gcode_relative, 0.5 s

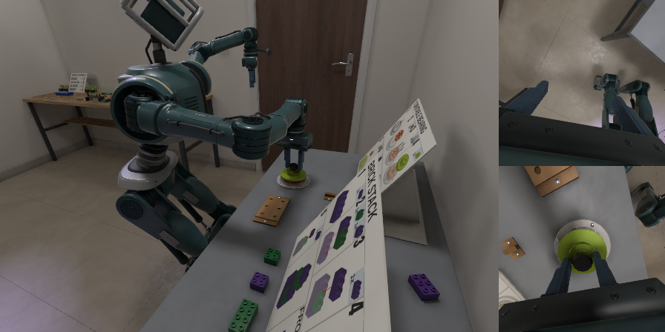R 463 -62 64, 0 -1 -100, -85 52 0, 38. L 299 424 275, 0 0 -100, 0 -100 0, 110. Base. Camera 384 -884 490, -9 89 -46, 100 7 -6

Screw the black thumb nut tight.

T1 G91 G1 X0.0 Y0.0 Z0.0 A0.4 B0.1 C52.6 S37.5
